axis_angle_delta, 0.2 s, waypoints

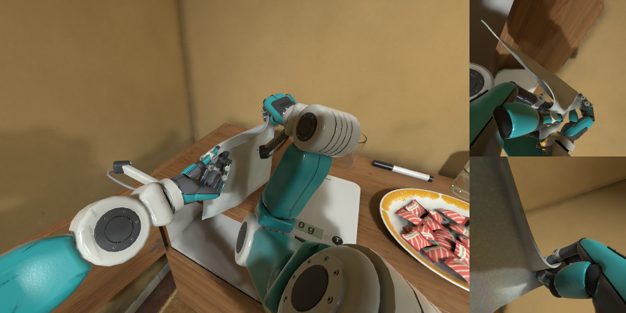R 236 -443 983, 39 -61 -69, 66 -34 67, 0, tips 9 31 80, 13 36 83, 2 36 82, -8 30 80, -18 32 72. L 258 -290 982, -10 -86 50, 9 49 87, 0, tips 10 -29 83, 14 -34 83, 3 -30 83, -8 -28 80, -18 -30 72. Head -60 33. Camera 105 -80 1145, 42 -72 -55, -87 -50 0

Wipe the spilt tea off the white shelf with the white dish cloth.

right position: 3.4 -0.3 -3.1; rotation: 0.86 0.51 0.09 3.9; thumb: 0.3 1.1 -0.5; index: 0.0 -0.9 -0.4; middle: 0.1 -0.4 -0.2; ring: 0.0 0.1 0.0; little: 0.0 0.0 0.0
left position: 2.4 -0.2 -3.1; rotation: 0.17 -0.16 0.97 5.2; gripper: 0.1; thumb: 0.2 -2.2 -1.0; index: -0.2 1.3 -0.5; middle: 0.0 0.7 -0.3; ring: 0.0 -0.1 0.0; little: 0.0 -0.1 0.0
